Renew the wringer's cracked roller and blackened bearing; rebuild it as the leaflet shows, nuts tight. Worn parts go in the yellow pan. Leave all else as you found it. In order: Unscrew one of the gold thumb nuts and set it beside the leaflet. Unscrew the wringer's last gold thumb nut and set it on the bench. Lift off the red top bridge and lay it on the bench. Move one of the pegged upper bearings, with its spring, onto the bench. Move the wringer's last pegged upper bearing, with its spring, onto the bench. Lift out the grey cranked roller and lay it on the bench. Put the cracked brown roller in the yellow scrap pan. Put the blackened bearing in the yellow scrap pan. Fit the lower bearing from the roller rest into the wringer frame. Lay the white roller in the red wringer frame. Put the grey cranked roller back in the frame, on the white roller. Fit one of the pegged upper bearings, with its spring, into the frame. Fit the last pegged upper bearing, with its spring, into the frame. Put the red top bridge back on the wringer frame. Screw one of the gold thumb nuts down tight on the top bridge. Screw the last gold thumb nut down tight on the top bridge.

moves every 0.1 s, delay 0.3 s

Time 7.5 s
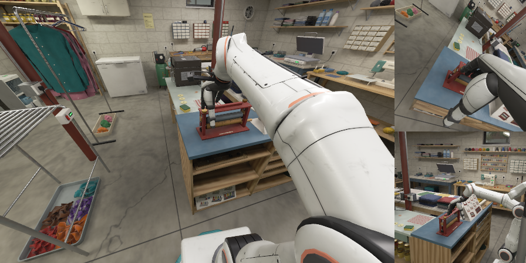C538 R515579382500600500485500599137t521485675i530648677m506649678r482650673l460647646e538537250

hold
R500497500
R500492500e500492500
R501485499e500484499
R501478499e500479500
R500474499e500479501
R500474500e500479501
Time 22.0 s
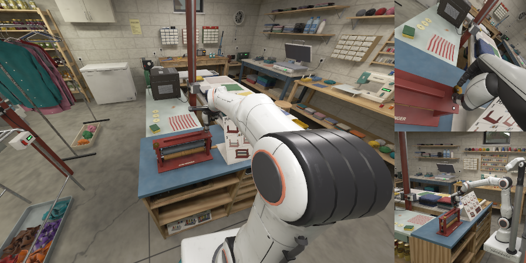C538 R516619410500600504490496599012t523544676i522588678m510564589r485561580l469560572e535536274

R501498501501480501500
R501498501501487501500
R501498501501495501500
hold
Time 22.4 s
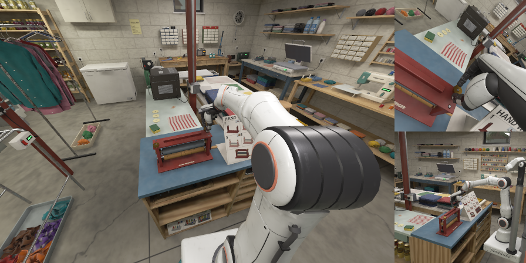C538 R516619410499600504462496592012t523543676i522588678m510564589r485561580l469560572e536537277

hold
Rt499526491i504475491
Rt500511497i502490497
R500498500500500500500t500499500i500501500
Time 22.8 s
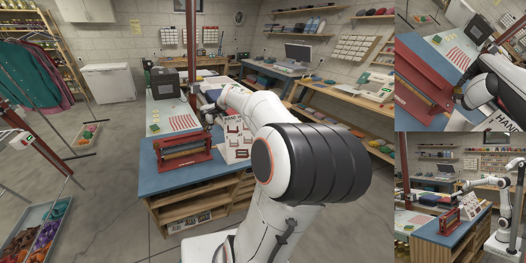C538 R516619410498600504454495589012t523543676i522588678m510564589r485561580l469560572e536537279

Rt500499500i500501500
Rt500499500i500501500
R501499500t500499500i500502500
Rt500499500i500502500
hold
R501499499
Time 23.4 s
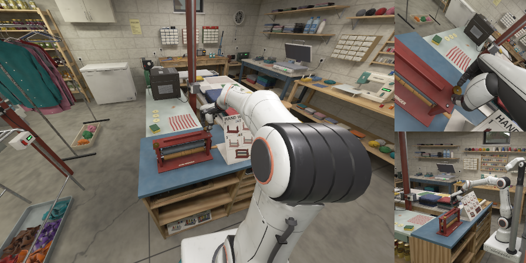C538 R516619410498600504454495589016t523540677i522590678m510564589r485561580l469560572e536537279

R510499497498500499500
R520500493496500498500r501500500l499500500
R504500485m500500503r501499502l499499502
R476499478498500499500i500497499m500499503
R467499492i501492499r500499502
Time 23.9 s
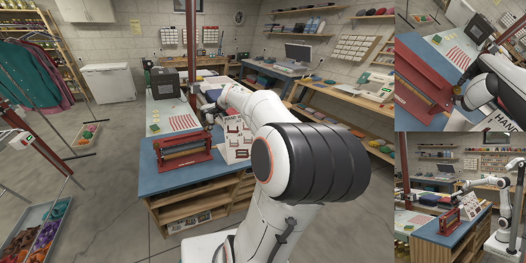C538 R518619410498600503454496589018t523539677i522593678m510564589r485561580l469560572e536537280

R477500517i502484498r499500501l501499501
R505500532t499500500i501494499m500499502r499499502l501500502
R529501529i500501500m500497505r500498506l502498505
R534500506t493504499m500497505r500499506l502498505
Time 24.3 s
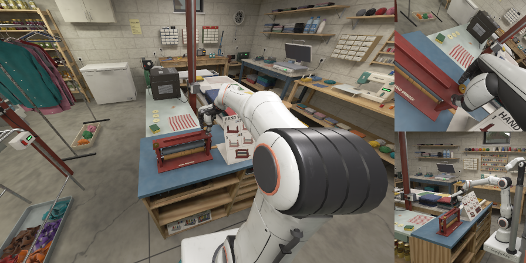C538 R514619405500600500454500589022t523539677i520601679m510563592r486560581l468559574e535537277

R522501481t491512498m500499504r500500503
R495499466t498504499m499500503r500500503l500500502
R472497469501500500500m499500503r500500503l500500502
R467499492t501499500m499500503r500500503l500500502
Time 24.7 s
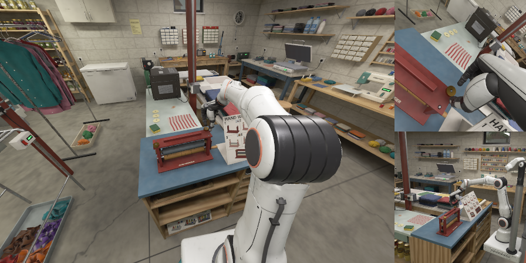C538 R520619414500600499454501589020t523536677i521593678m510560596r486558587l469556579e536539286

R478500518i502486498m500500503r500500502l501500502
R504500532r500499502
R529501528i500499500m500501503l501500502
R534500506t494505499i500501500
